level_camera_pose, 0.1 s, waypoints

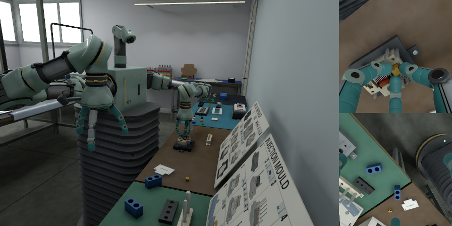R -201 244 614, 0 100 0, -6 0 100, 142, tips 0 -82 147, 71 41 147, -71 41 147. L 95 425 1123, 1 100 1, 31 -1 95, 12, tips 0 15 147, 12 -7 146, -11 -6 147. Base. Camera 485, 1 26 96, 100 -4 0
R450561403500600500494500600142t500500500i500500500m500500500 L524606531501600501531499595012t500500500i500500500m500500500 B500500500

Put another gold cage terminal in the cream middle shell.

R450561404500600500495500600142 L524606531501600501531499595016t500502500i502499500m498499500 B500501500
